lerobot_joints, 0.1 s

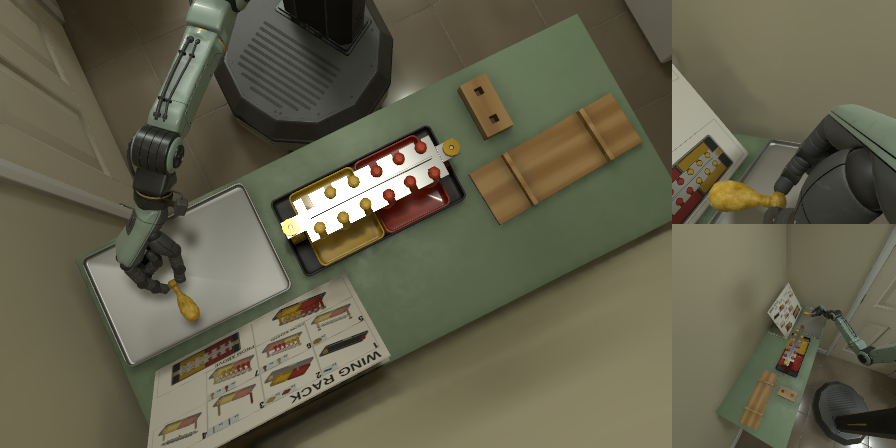R joints -18 15 88 0 -48 56, 728 252 921, 30 62 -73, 91 -41 3, 5, tips 19 39 148, 21 72 149, 8 54 76, -14 51 67. Torso joints 695. Base. Camera 564 535 2028, -9 -8 -99, -56 83 -1
{"j1.pos": -17.6, "j2.pos": 15.3, "j3.pos": 88.5, "j4.pos": -0.1, "j5.pos": -48.0, "j6.pos": 56.2, "grip.pos": 4, "thumb_x.pos": 19.4, "thumb_y.pos": 39.2, "thumb_z.pos": 147.8, "index_x.pos": 21.5, "index_y.pos": 72.4, "index_z.pos": 149.5, "middle_x.pos": 8.4, "middle_y.pos": 53.7, "middle_z.pos": 75.6, "ring_x.pos": -13.6, "ring_y.pos": 51.0, "ring_z.pos": 67.4, "t1.pos": 694.7, "forward.pos": 0.0, "left.pos": 0.0, "turn_left.pos": 0.0}

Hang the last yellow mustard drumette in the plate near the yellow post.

{"j1.pos": -17.8, "j2.pos": 12.1, "j3.pos": 96.9, "j4.pos": 5.8, "j5.pos": -49.3, "j6.pos": 41.9, "grip.pos": 0, "thumb_x.pos": 21.4, "thumb_y.pos": 55.4, "thumb_z.pos": 142.3, "index_x.pos": 24.4, "index_y.pos": 56.1, "index_z.pos": 144.0, "middle_x.pos": 8.4, "middle_y.pos": 53.8, "middle_z.pos": 75.1, "ring_x.pos": -13.5, "ring_y.pos": 51.2, "ring_z.pos": 67.0, "t1.pos": 694.7, "forward.pos": 0.0, "left.pos": 0.0, "turn_left.pos": 0.0}
